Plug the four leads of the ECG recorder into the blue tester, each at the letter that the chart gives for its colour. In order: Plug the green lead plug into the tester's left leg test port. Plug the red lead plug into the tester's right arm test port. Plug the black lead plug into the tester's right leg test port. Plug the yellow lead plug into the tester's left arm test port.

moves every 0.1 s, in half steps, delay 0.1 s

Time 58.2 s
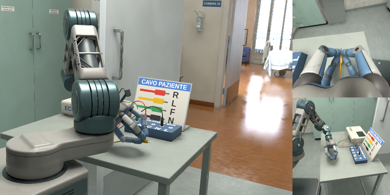C512 R503597538578557476438572470012t500487655i512500654m500518657r482500657e449507519

R534494591542498479500e500534529
R534498591541496481500e502536530
R536502590539496482500e505542533
R532508589535496487500
R531516578523496492500
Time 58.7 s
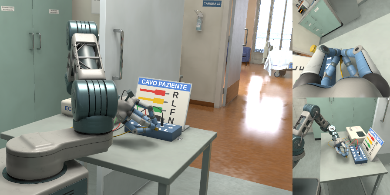C512 R512595563588548495452588500012t500487655i512500654m500518657r482500657e450517528

R526520562512498495500
R515522536
R505520512
R501518504502498501500
R501520504
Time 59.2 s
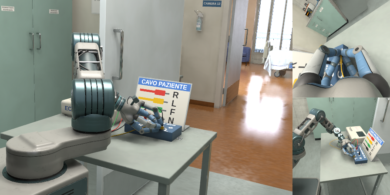C512 R517600574589546500454589507012t500487655i512500654m500518657r482500657e451524535

R503520505
R502522507
R502526507
R502526507
Ri499500500
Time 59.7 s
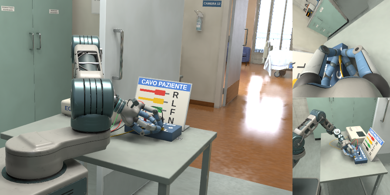C512 R517602574589545500455589508005t500487655i512500654m500511653r477500658e451526536

hold
hold
hold
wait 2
R501508502t500502499i495500498m500498500r515500494
R500496500497498503500t500509495i485500491m500488494r526500487
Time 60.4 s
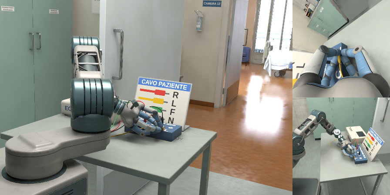C512 R517602574589545500455589508004t500487655i512500655m500511653r476500658e451525536

R502474499505498504500t500517489i474500481m500477484r537500477
R505452497519498506500t500514491i476500483m500478485r536500478
R509454498536500513500t500507496i485500491m500486492r527500485
R513468500547502518500t500499500i494500497m500495498r518500492
R512478501552502522500t500494502i503500501m500504502r509500496
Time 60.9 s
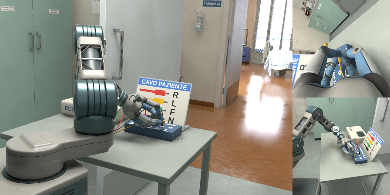C512 R518594575585551512447580528001t500490653i510500654m500510653r478500658e456513524

R512482503553504524500t500493503i505500502m500506502r507500497
R513486504552506528500e544466430
R513490504549506531500t500506497i490500494m500489494r520500490e544468428
R513490504546508534500t500516490i477500484m500474484r531500481e544472436
R513492506543510538500t500520488i472500480m500468478r536500476e545472434
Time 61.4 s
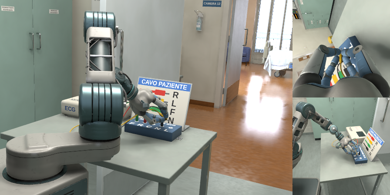C512 R521591577571561535433542562008t500489653i508500652m500516655r481500657e468504506

R515492505542512542500t500513492i480500486m500472482r532500480
R515496505538512542500t500506496i489500493m500480488r524500486
R516498509534514546500t500501500i497500499m500488495r516500493
R516500509530516548500t500508496i487500492m500478487r526500485
R518500510527518550500t500515491i478500484m500469479r535500477
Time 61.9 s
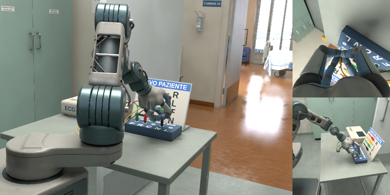C512 R525590579549572549437490577008t500489653i508500652m500515656r480500657e479499493

R519504508523518549500t500516490m500469478r535500476
R518508510516518544500r535500476
R516512511511516539500i479500484m500470479
R514520510506512529500
R514524508503508518500
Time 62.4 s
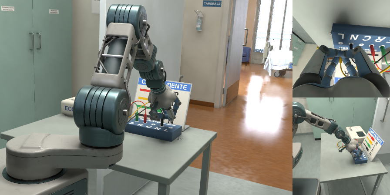C512 R528593582529579554460459582006t500490653i506500651m500514655r481500657e488501491

R508516509502504509500
hold
hold
hold
hold
hold
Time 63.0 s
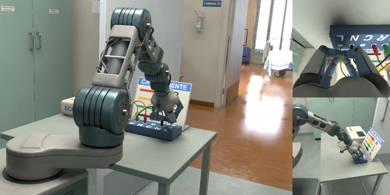C512 R529595583527580554464457582006t500490653i506500651m500514655r481500657e490502492

R501504498
R501510498
R500512500501500498500
R500510500
R498510499
R500510500
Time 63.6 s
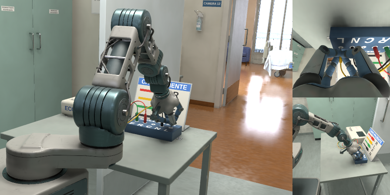C512 R529597583527580554463457582006t500490653i506500651m500514655r481500657e490503493

hold
hold
hold
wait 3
R499510498
R499516498
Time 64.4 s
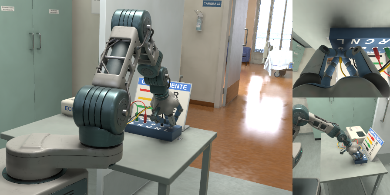C512 R529598583528579554463456582006t500490653i506500651m500514655r481500657e490503493

R499522496
R499524498
R499524496
R499528496
R499528496
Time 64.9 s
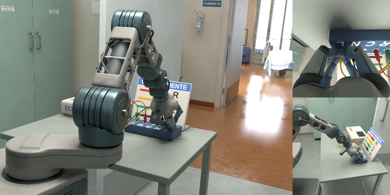C512 R529599583528578556463456581006t500490653i506500651m500514655r481500657e490504494

hold
hold
hold
hold
R499506498
R500496500
